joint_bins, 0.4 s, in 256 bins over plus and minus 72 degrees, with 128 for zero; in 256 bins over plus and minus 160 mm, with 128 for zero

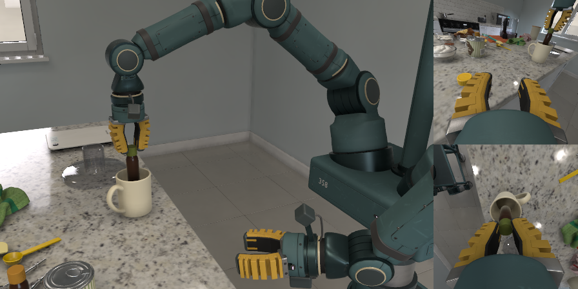R joints -15 47 -26 68 -1 67 84, 666 -212 167, 0 0 -100, 100 7 0, 17. L joints 33 46 16 128 121 55 -16, 555 134 75, 76 -63 -14, -64 -77 0, 46. Torso joints 151. Camera 851 638 500, -40 -84 -36, -91 42 1

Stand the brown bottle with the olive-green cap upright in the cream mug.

131 133 129 133 129 117 127 18 128 128 128 128 128 128 128 131 128
